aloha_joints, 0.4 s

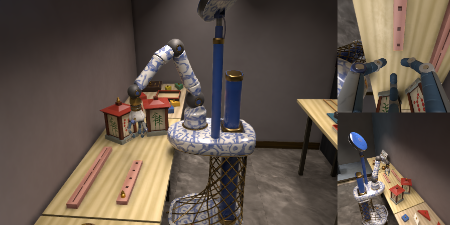R joints -25 15 11 119 -4 47 68, 369 216 208, -1 0 -100, 87 -49 0, 38, tips 0 -27 147, 23 13 147, -24 13 147. Torso joints 579. Base. Camera 13 1588 920, 12 -91 -39, -99 -12 -3
[-0.434, 0.258, 0.197, 2.078, -0.067, 0.820, 1.185, 0.27, 0.000, -0.027, 0.147, 0.023, 0.013, 0.147, -0.024, 0.013, 0.147, 0.579, 0.000, 0.000, 0.000]

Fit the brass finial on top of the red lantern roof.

[-0.610, 0.469, 0.209, 1.860, -0.125, 0.824, 1.397, 0.27, 0.000, -0.027, 0.147, 0.023, 0.014, 0.147, -0.023, 0.013, 0.147, 0.579, 0.000, 0.000, 0.000]
